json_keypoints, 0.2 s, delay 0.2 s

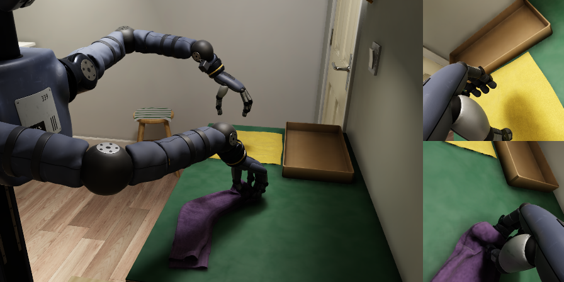R 583 190 815, -1 -1 -100, 56 83 -2, 2, tips 16 44 121, 20 61 125, 4 62 125, -12 57 121, -28 59 109. L 479 487 942, 0 0 -100, -99 -16 0, 67, tips 15 -6 124, 21 -87 125, 4 -87 125, -13 -88 121, -28 -90 109. Base. Camera 738 -728 1360, -24 89 -39, 96 27 1
{"right": {"points": [583.7, 192.0, 934.5, 576.5, 181.1, 814.7, 589.0, 199.5, 814.4], "thumb": [15.9, 44.1, 120.9], "index": [20.5, 60.9, 125.0], "middle": [4.3, 61.8, 124.8], "ring": [-12.5, 57.5, 121.1], "little": [-27.9, 59.5, 109.2]}, "left": {"points": [478.9, 487.0, 1062.4, 436.4, 479.6, 942.4, 521.7, 493.8, 942.4], "thumb": [14.9, -5.7, 124.0], "index": [21.0, -87.2, 125.2], "middle": [3.8, -87.4, 125.2], "ring": [-12.5, -88.0, 121.4], "little": [-27.8, -90.3, 108.7]}, "base": [0.0, 0.0, 0.000]}

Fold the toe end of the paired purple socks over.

{"right": {"points": [583.7, 190.9, 955.0, 576.6, 179.9, 835.3, 587.8, 196.4, 834.8], "thumb": [16.8, 50.1, 118.7], "index": [20.1, 53.3, 122.8], "middle": [4.5, 58.0, 123.7], "ring": [-12.5, 57.3, 121.1], "little": [-27.9, 58.5, 109.1]}, "left": {"points": [479.5, 487.1, 1062.1, 437.0, 479.7, 942.1, 522.0, 493.9, 942.1], "thumb": [14.8, -6.0, 124.0], "index": [21.0, -87.0, 125.2], "middle": [3.8, -87.2, 125.1], "ring": [-12.6, -87.8, 121.4], "little": [-27.7, -89.6, 108.6]}}
